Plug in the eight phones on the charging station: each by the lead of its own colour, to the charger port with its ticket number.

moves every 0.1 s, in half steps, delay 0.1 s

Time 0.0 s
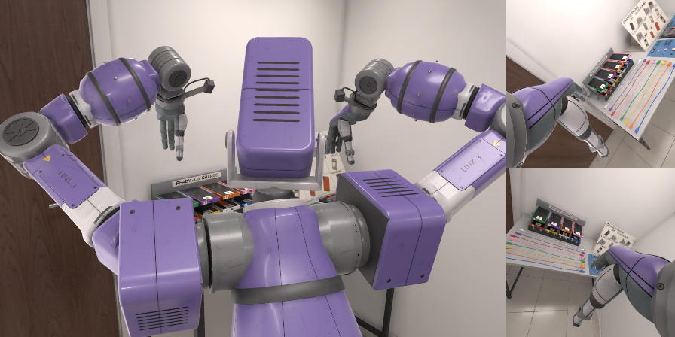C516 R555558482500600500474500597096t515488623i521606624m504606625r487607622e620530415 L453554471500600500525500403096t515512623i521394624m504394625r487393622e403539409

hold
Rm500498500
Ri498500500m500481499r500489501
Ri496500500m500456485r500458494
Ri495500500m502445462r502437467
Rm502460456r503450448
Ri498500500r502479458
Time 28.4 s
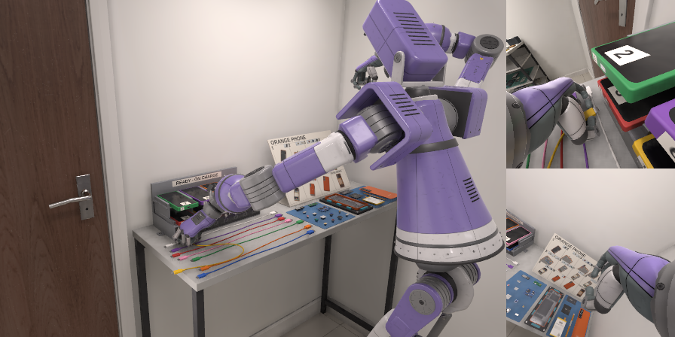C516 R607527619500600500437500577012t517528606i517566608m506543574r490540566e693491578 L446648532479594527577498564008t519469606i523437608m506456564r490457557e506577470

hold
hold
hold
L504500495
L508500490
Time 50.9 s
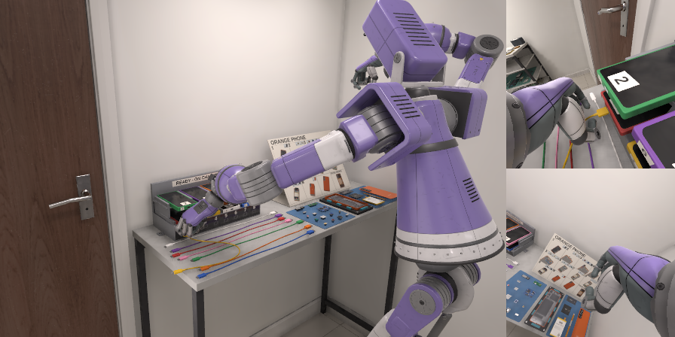C516 R607527620500600500437500577012t517528606i517566608m506543574r490540566e693492578 L451637532480594529579498561013t518473607i517434608m506456574r490460566e504571463

L559482506500536500500
L567486515501536498500
L574490526501536498500
L579494534500536500500
L586498540498536499500e499500502
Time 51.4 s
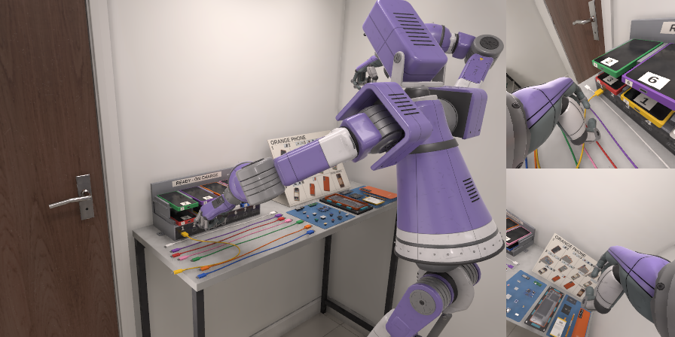C516 R607527619500600500437500577012t517528606i517566608m506543574r490540566e693492578 L472633536492594534596498527013t518473607i517433608m506456574r490460566e504568454

L588498545500536500500
L588496545501536498500
L589498543501536498500
L590498546500536500500
L588498545500536500500e502516526
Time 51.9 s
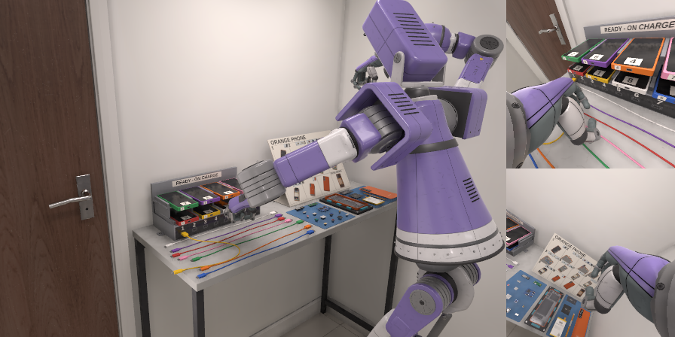C516 R607527619500600500437500577012t517528606i517566608m506543574r490540566e693492578 L497633548504594534600498493013t518473607i517433608m506456574r490460566e505572458

L588498545501536498500e500514530
L588498545501534498500e502518532
L588498545500534500500e504522537
L588496545500536500500e505520540
L586500545500536500500e506520542
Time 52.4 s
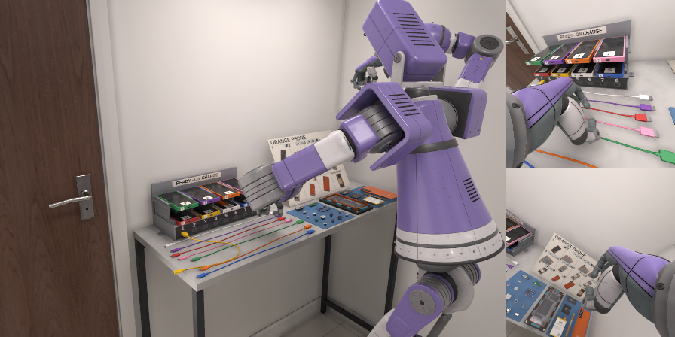C516 R607527619500600500437500577012t517528606i517566608m506543574r490540566e693491578 L522632560515594531592498461013t518473607i517433608m506456574r490460566e506577468

L580508543500536500500
L571518539501536498500
L551532530501532498500
L535544523500530500500
L522542516500524500500
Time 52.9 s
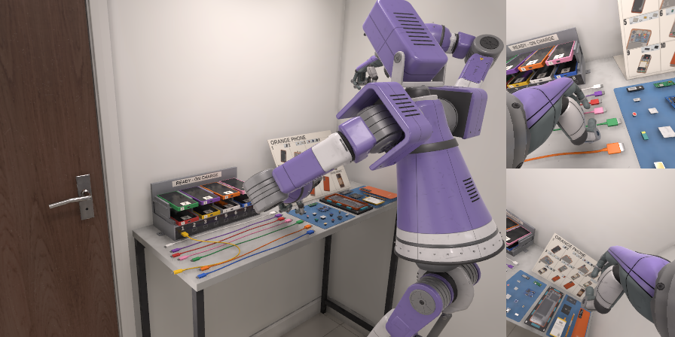C516 R607527620500600500437500577012t517528606i517566608m506543574r490540566e693491578 L539637569523594525577498436013t518473607i517434608m506456574r490460566e509582476

L511532510501516498500
L503516503
hold
L500500500
hold
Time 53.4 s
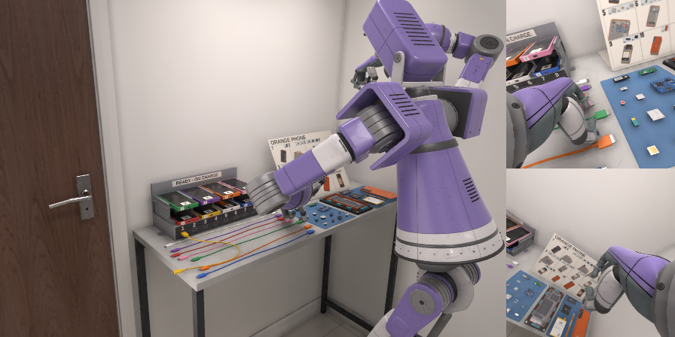C516 R607527619500600500437500577012t517528606i517566608m506543574r490540566e693491578 L541643571526594522570497429013t518473607i517434608m506456574r490460566e509584477

L501500503
L511504512499502502500e500502517
L524508523501506503500e507508530
L532512530502506501500e514514534
L530512529500506500500
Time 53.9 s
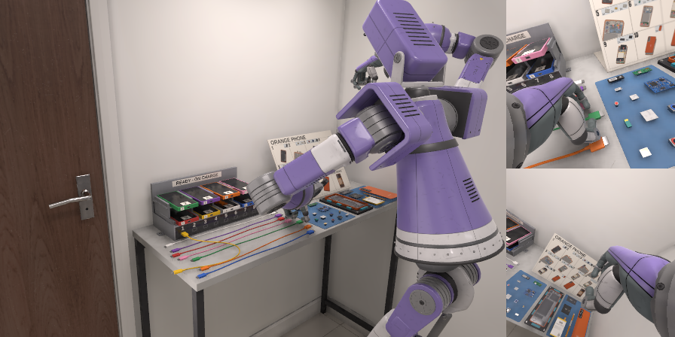C516 R607527620500600500437500577012t517528606i517566608m506543574r490540566e693492578 L546644575526594522568498427013t518473607i517433608m506456574r490460566e511585482

L516516514
L500516500
L487510487502500501500
L479504480
L484504486
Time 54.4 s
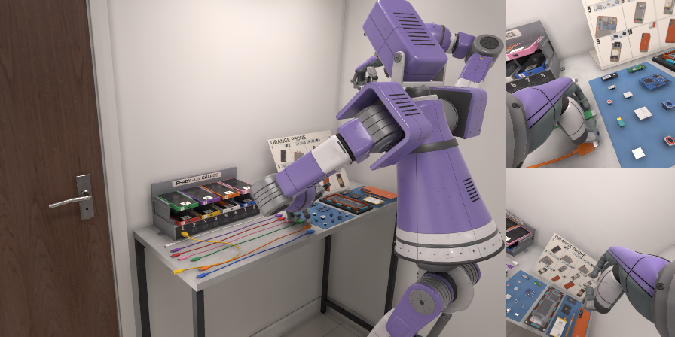C516 R607527619500600500437500577012t517528606i517566608m506543574r490540566e693491578 L545647575526594522567499425013t518473607i517434608m506456574r490460566e512586481

L492506493t499499500
L497506497
hold
hold
L495504496
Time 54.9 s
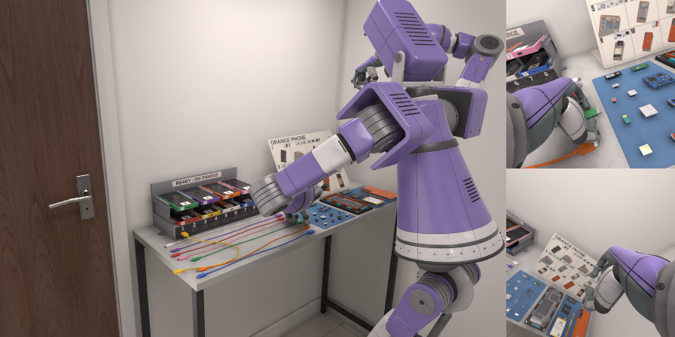C516 R607527620500600500437500577012t517528606i517566608m506543574r490540566e693491578 L545648574526594522567499425012t518472607i518434608m506456574r490460566e511586480

L494504494t499497499i500504499m500500499r500500499
Lt499493497i501507497m500500497r500500497
L497504497t500489495i502511495
Lt499501501i500499501m500500501r500500501
Lt498503501i499496502
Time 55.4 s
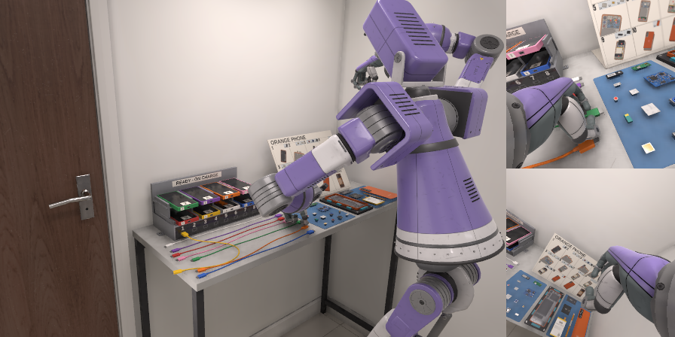C516 R607527619500600500437500577012t517528606i517566608m506543574r490540566e693491578 L544648573526594522567499425006t519468605i518438606m506457573r490460564e511586480

Lt497504502i499495502
Lt497503502i499498501m500500501
hold
Lt498501501i500501500
Lt499500500
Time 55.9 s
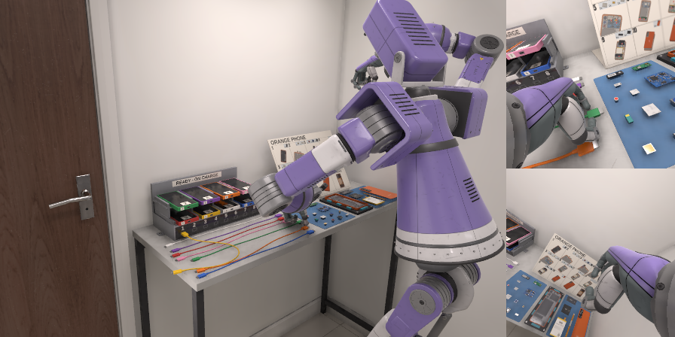C516 R607527620500600500437500577012t517528606i517566608m506543574r490540566e693491578 L544648573526594522567499425010t517471607i517435608m506457574r490460566e511586480

L500504500t499499499
hold
L500504500
Lt500499500
hold
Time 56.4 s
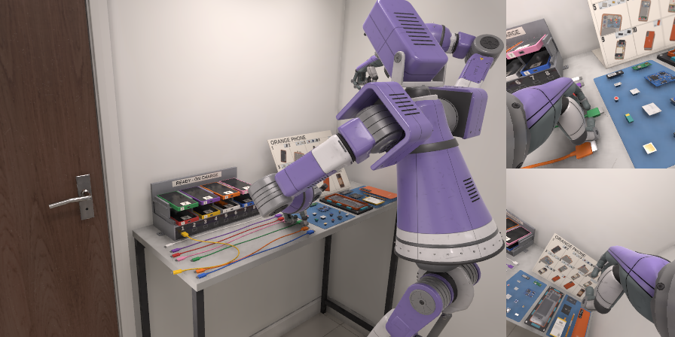C516 R607527619500600500437500577012t517528606i517566608m506543574r490540566e693491578 L544648573526594522567499425009t517470606i518436608m506457574r490460566e511586480

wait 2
Lt500496500i500504500
Lt500495500i500505500
hold
Lt500501500i500501500
Lt500499499i500503499m500500499
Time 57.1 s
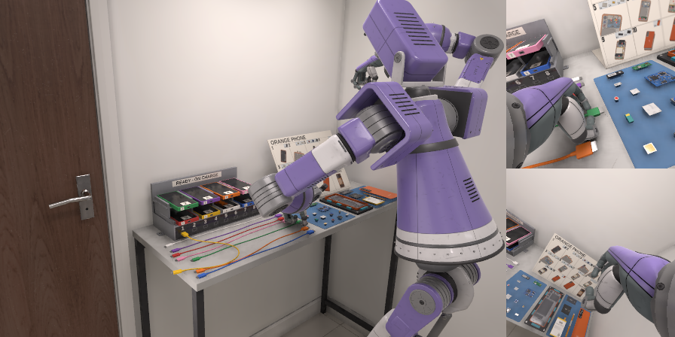C516 R607527619500600500437500577012t517528606i517566608m506543574r490540566e693491578 L544648573526594522567499425004t517467606i518439608m506457574r490460566e511586480

Lt500496497i501505497m500500497r500500497
Lt501494497i502507497
Li501506497m500500497r500500497
Lt501493497i501507497m500500497r500500497
Lm500500497
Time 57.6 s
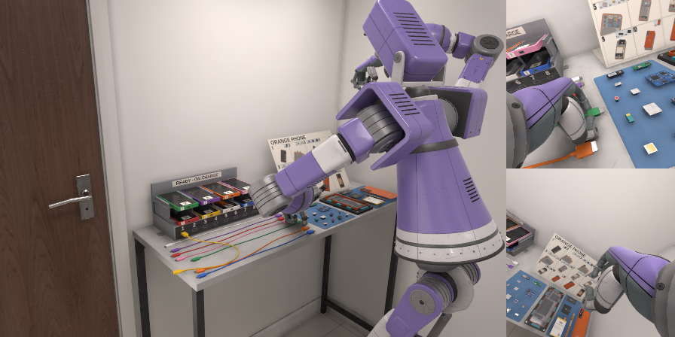C516 R607527619500600500437500577012t517528606i517566608m506543574r490540566e693491578 L543648573526594522567499425004t518467605i519440607m506457570r490460562e511586480

Lm500500497r500500497
L498496499t500493497m500500497r500499497
L494476498498496499500
L485452495500488500500t500495498i501506497m500500497r500499498
L465436490500478500500t500498499i501504498r500499498e481472489
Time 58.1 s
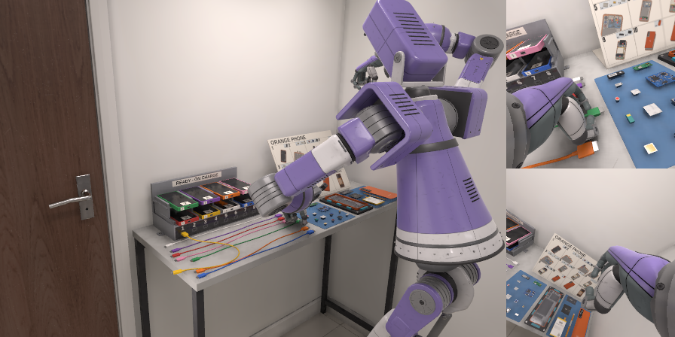C516 R607527620500600500437500577012t517528606i517566608m506543574r490540566e693491578 L542643573525594523570499428004t518467606i518440607m506456565r490459558e510584479

L450432485500468500500i501504499m500499498r500499499e479468486
L445430483500464500500t500497499m500499500e483472488
L445432481500464500500t500496499i500505498m500499500r500499500e485474488
L443434480500464500500t500495498i500506497
L443440480498464499500i501506497m500500499
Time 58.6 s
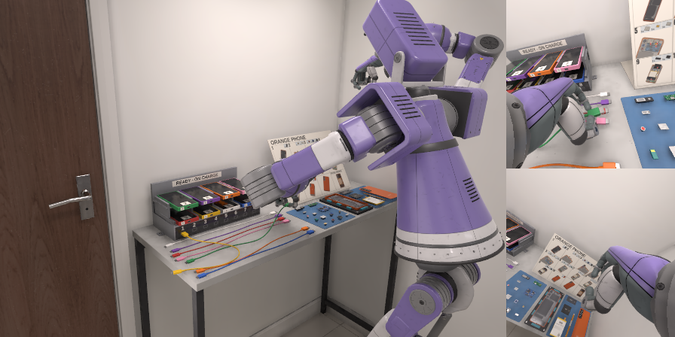C516 R607527620500600500437500577012t517528606i517566608m506543574r490540566e693491578 L527625568517594530589499454004t518467606i518440608m506455564r490457557e505576475

L439452475498464499500r500499499
L436470470500464500500
L432486464499464502500
L427498460499464502500t500497499i500504498m500499499e495484473
L426508457500464500500t500498499i500503498m500500501r500501501e495484471
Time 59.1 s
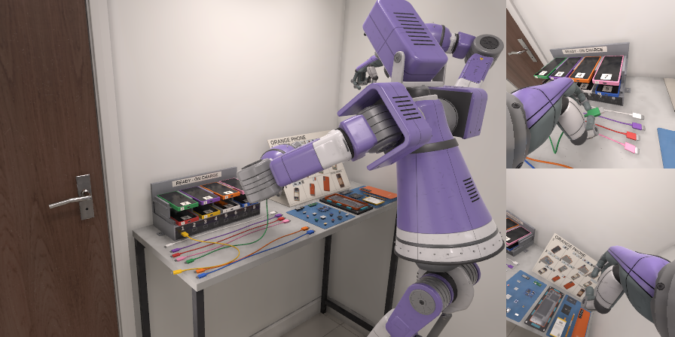C516 R607527619500600500437500577012t517528606i517566608m506543574r490540566e693491578 L509617560506594534599499486004t518467606i518440608m506455563r490456556e503572470

L423512454500464500500e498488470
L425514453500464500500r500501502e500492475
L427512456500464500500m500500501e499492478
L427512456499464502500e500492483
L425512455499462502500
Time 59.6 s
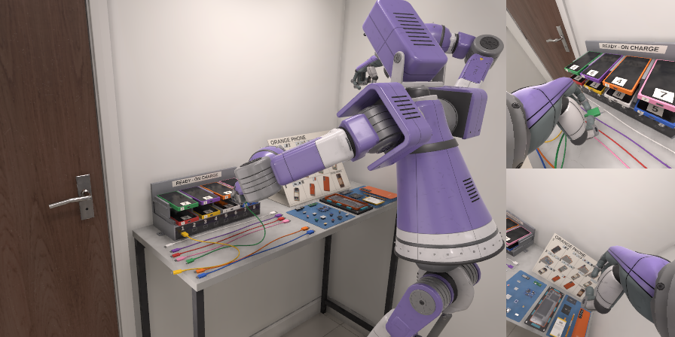C516 R607527619500600500437500577012t517528606i517566608m506543574r490540566e693492578 L490620549496594534599498517004t518467606i518440608m506455564r490458558e503569463

L423512454500462500500
L426516457498464499500
L425520461500466500500
L429530467499466502500
L441546482499472502500t500497499i501504498
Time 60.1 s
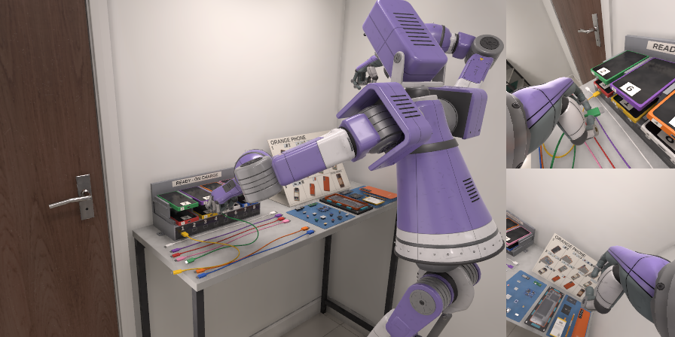C516 R607527619500600500437500577012t517528606i517566608m506543574r490540566e693492578 L468625538485594531587498549004t518467606i518440608m506455565r490458558e503570461

L454560497500480500500t500496499i501505498r500500499e504520531
L464564507500486500500t500495498i501506497m500500499
L471560511499490502500
L480552508499492502500t500493497i501507496r500499499
L485534506500494500500t501493497m500500499
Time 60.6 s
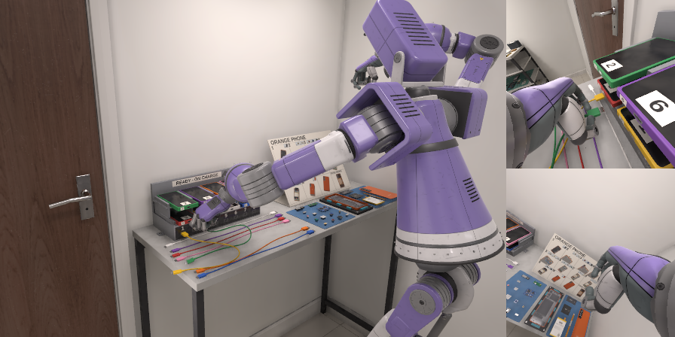C516 R607527620500600500437500577012t517528606i517566608m506543574r490540566e693492578 L457641538480594527578499563004t518467606i518440608m506455564r490457557e505576471

L492518504
Lt501496498i501505497
Lt500498499i501503498
Lm500500501r500501501
hold
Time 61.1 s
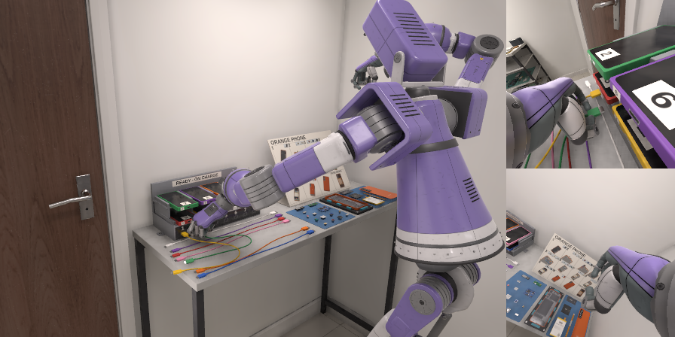C516 R607527619500600500437500577012t517528606i517566608m506543574r490540566e693492578 L456644538480594527577498564004t518467606i518440607m506455563r490457556e506578472

Lm500500502
hold
hold
hold
hold
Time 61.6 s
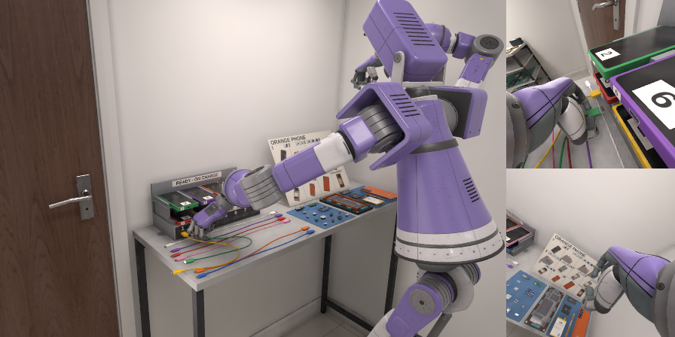C516 R607527620500600500437500577012t517528606i517566608m506543574r490540566e693492578 L456644538480594527577499564004t518467606i519440607m506455565r490458557e506578472

hold
hold
hold
L496498505501498503500t500496498i501505498
L492498510503494503500t500495498i501506497m500500499
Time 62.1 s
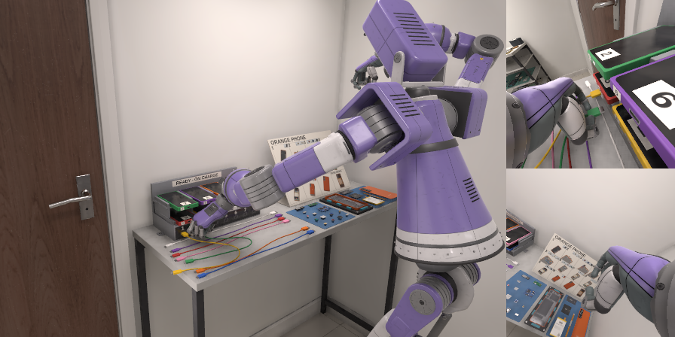C516 R607527619500600500437500577012t517528606i517566608m506543574r490540566e693492578 L455644539479594527577499564004t518467606i519440607m506455565r490458557e506578473

L492498512m500500498r500499499
L492500510
L493500508500496500500
L497500508500494500500
Lt501494498i501507497
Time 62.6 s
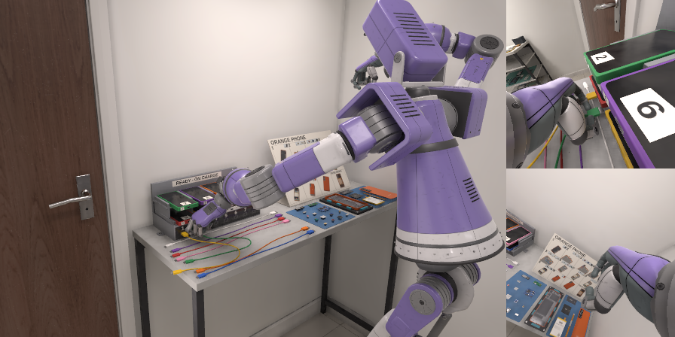C516 R607527619500600500437500577012t517528606i517566608m506543574r490540566e693492578 L454643541477594527574499568004t517467606i519440607m506455563r490457556e506579476

Lt501493497i501508496
Lt502491496i501510495
Lt502490496i502511495
Lt502489495i502512494
L499500504t503487494i503513493
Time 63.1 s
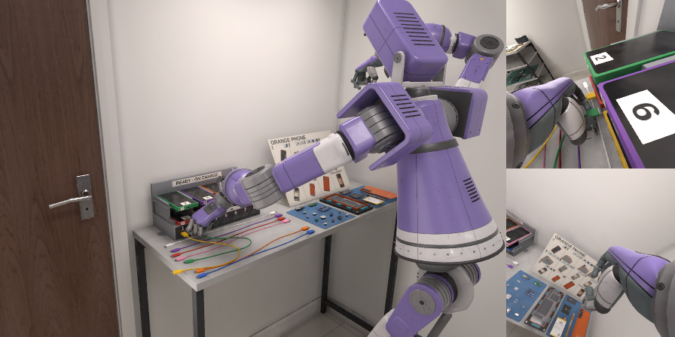C516 R607527619500600500437500577012t517528606i517566608m506543574r490540566e693492578 L454643541477593527573499568004t517467606i518440608m506455563r490457556e506579476

L496500505500498500500
L497500508500496500500
Li500513492
hold
hold
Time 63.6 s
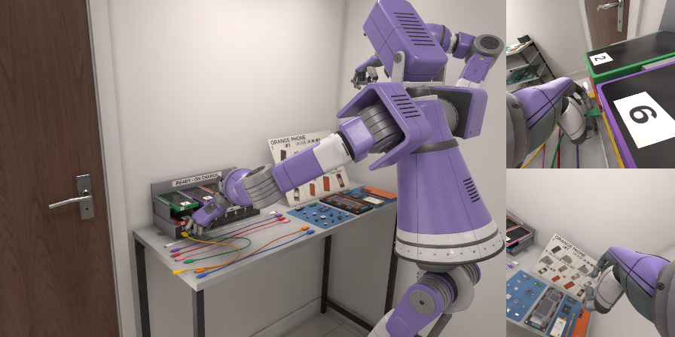C516 R607527619500600500437500577012t517528606i517566608m506543574r490540566e693492578 L453643541476594526572499569003t517466606i520440608m506455563r490457556e507579478

hold
hold
hold
hold
hold
L497500503t503485492i503515491
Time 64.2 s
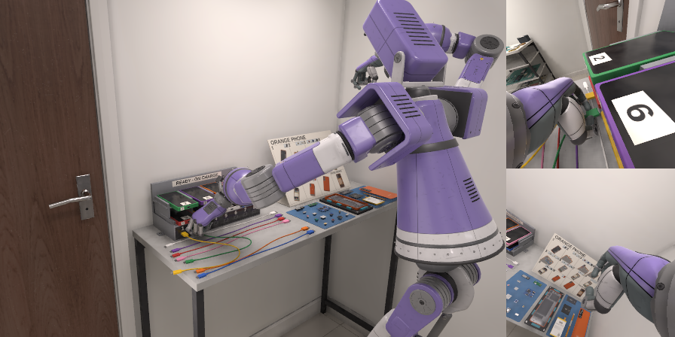C516 R607527619500600500437500577012t517528606i517566608m506543574r490540566e693492578 L454643542476594526572499569004t517467607i518440608m506455563r490457556e507579478

L497500503502498501500t504480488i504519487
L496498505502496501500t504479487
L495500507500496500500t504478487i504520487
L493500508500496500500
L492498510500496500500
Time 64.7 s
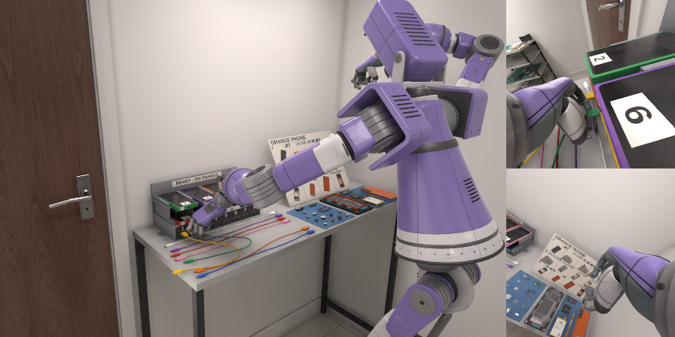C516 R607527619500600500437500577012t517528606i517566608m506543574r490540566e693492578 L453643542475593526570499571004t517466606i519440608m506455563r490457556e507579479

L492498510500496500500i504521486
L492500512500496500500
L492500512
L492500512502498501500
hold
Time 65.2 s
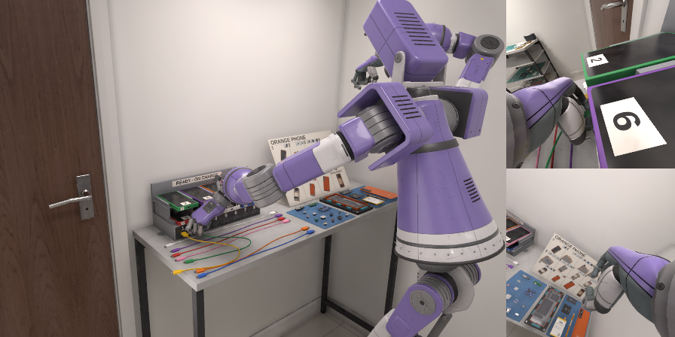C516 R607527619500600500437500577012t517528606i517566608m506543574r490540566e693492578 L452643543474593525568499573003t515466606i518440609m506455563r490457556e507580482

L495498507
hold
hold
L499500502
hold
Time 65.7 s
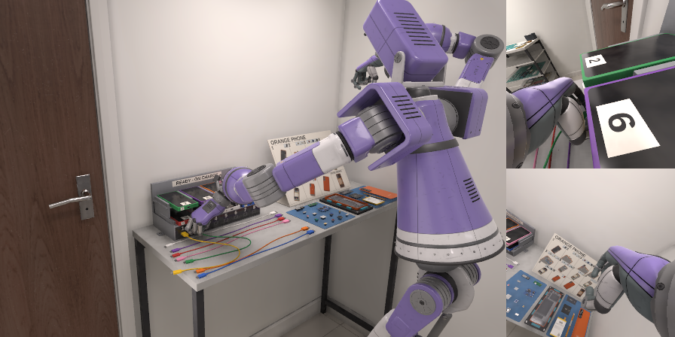C516 R607527619500600500437500577012t517528606i517566608m506543574r490540566e693492578 L452643543474593525568499574003t515466606i518440609m506455563r490457556e507580482

Lt507479487
hold
L500500500
hold
hold
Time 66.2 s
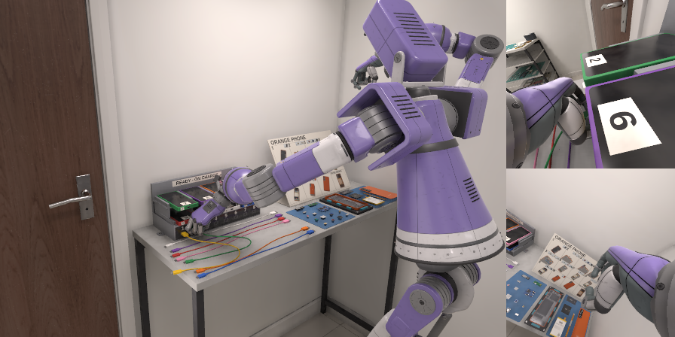C516 R607527619500600500437500577012t517528606i517566608m506543574r490540566e693492578 L452643543474593525568499573004t517466607i518440608m506455563r490457556e507580482

hold
L500500500
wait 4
L497500501t503487494i502512493
L497498503t500499500i500501500
L496498505t500501500i500499500
L496498505501498498500t500502500i500498500
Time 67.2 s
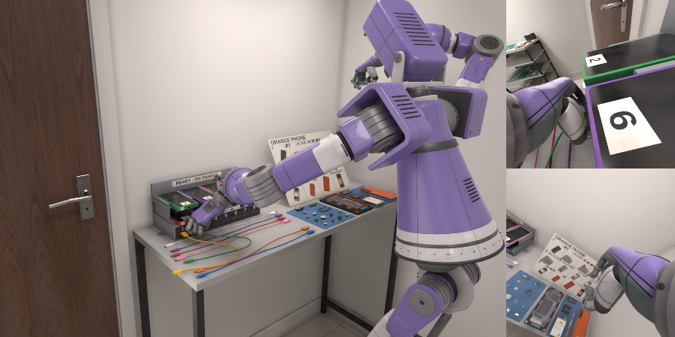C516 R607527619500600500437500577012t517528606i517566608m506543574r490540566e693492578 L452643543474593525568499574004t516467607i518440609m506455563r490457556e507580482

L497500503t501503501i500498500
Lt501503501i500498500
Lt500502500
Lt500500499i500498499m500501502r500501502
L501500498500504500500i500498499
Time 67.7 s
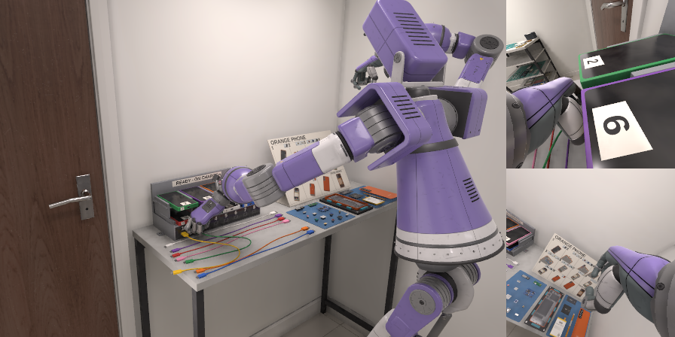C516 R607527620500600500437500577012t517528606i517566608m506543574r490540566e693492578 L452643544474593525567498574009t517471607i518437609m506455563r490457556e507580483

L501500498498512499500m500500502
L503502492498516499500
L509504486501518498500
L514506479501516498500i499498501
L517506474
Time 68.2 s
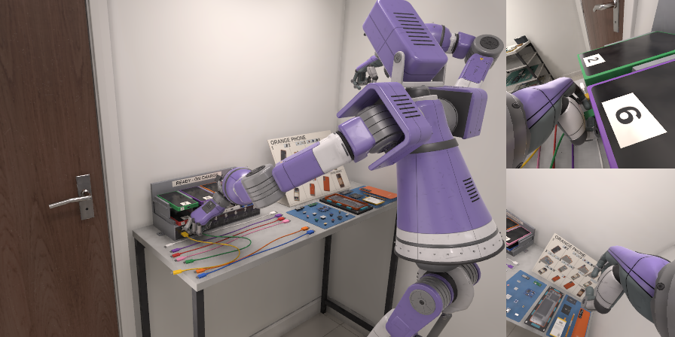C516 R607527620500600500437500577012t517528606i517566608m506543574r490540566e693492578 L453643542478594528576498565009t517470607i518437607m506456566r490458558e506579476

L515506474
L508502488500500500500i500500501m500501503r500501503
Li500501500m500501505r500501505
Lm500500506r500501505
L500500500i500501499m500500505r500501504
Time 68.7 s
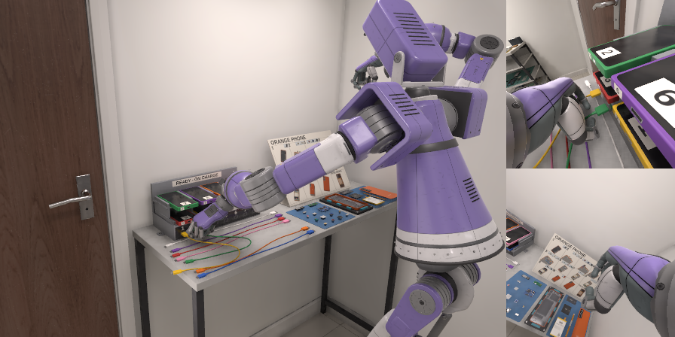C516 R607527620500600500437500577012t517528606i517566608m506543574r490540566e693492578 L456644538479594528577498564009t517470607i517435608m506457570r490459563e506579472

Lt501495500i501506500m500500504r500501504
L499500502i501506500
Li501505500r500500501
L497500503i500504500
hold
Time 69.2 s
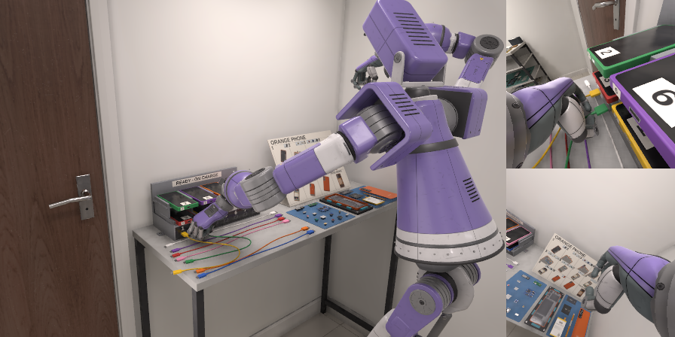C516 R607527620500600500437500577012t517528606i517566608m506543574r490540566e693492578 L456644539479594528577498564001t518466607i519441608m506457574r490460566e506579472

L497500501t500498500
L497500503500498500500t500501499i500502499
L495500507500494500500t500497498i501506497m500500499r500500499
L495500507500492500500t500498500i500500499m500499500r500501500
L495500507500490500500t501497499i501503498m500500499r500500499
